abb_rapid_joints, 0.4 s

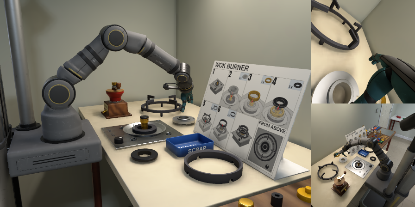R joints 2 40 3 82 48 37 -82, 609 99 923, 6 4 -100, 67 74 7, 81, tips 12 -31 89, 18 110 90, 3 111 91. Torso joints 543. Base. Camera 31 -932 1222, 37 90 -23, 92 -38 -1
MoveAbsJ [1.7,40.4,3.1,82.1,47.9,36.7,-81.9], vmax, fine, tool0;
g_MoveTo 80.6;
Set_thumb [12.5,-31.3,89.2];
Set_index [17.7,110.0,89.6];
Set_middle [3.3,110.8,90.9];
Set_torso [542.8];
Set_base [0.0,0.0,0.0];

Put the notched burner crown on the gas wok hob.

MoveAbsJ [4.3,41.7,3.6,78.6,43.5,47.5,-88.1], vmax, fine, tool0;
Set_thumb [12.6,-31.5,89.0];
Set_index [17.7,110.1,90.0];
Set_middle [3.3,110.8,90.8];
Set_base [0.2,-0.1,0.0];
